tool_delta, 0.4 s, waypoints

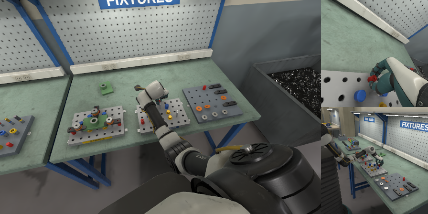R -10 626 567, 0 100 0, 25 0 97, 13, tips 15 32 124, 24 60 125, 6 60 125, -10 43 56, -22 42 51. Base. Head -30 50. Camera 1535, 0 77 64, 100 0 0

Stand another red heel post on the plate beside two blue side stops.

R501500499500500506502t500498500i500502500m500502500r500500500l500500500 B500500500
